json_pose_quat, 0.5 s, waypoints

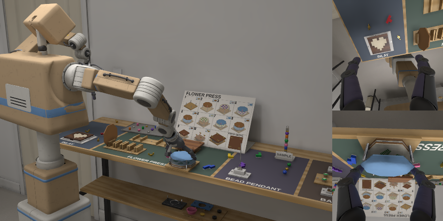R 395 -476 57, 60 8 -79, -15 99 -1, 112, tips 0 -65 147, 0 63 147. L 370 176 261, 0 0 -100, 0 -100 0, 126, tips 0 75 146, 0 -74 147. Base. Camera -870 -1413 692, 75 61 -26, 63 -78 -1
{"right": {"position": [0.395, -0.476, 0.057], "rotation": [0.322, -0.070, 0.944, 0.021], "gripper": 0.112, "thumb": [0.000, -0.065, 0.147], "index": [0.000, 0.063, 0.147]}, "left": {"position": [0.370, 0.176, 0.261], "rotation": [0.001, -1.000, 0.000, 0.001], "gripper": 0.126, "thumb": [0.000, 0.075, 0.146], "index": [0.000, -0.074, 0.147]}, "base": [0.000, 0.000, 0.000]}

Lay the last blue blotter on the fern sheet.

{"right": {"position": [0.395, -0.476, 0.035], "rotation": [0.322, -0.069, 0.944, 0.021], "gripper": 0.097, "thumb": [0.000, -0.058, 0.148], "index": [0.000, 0.053, 0.149]}}
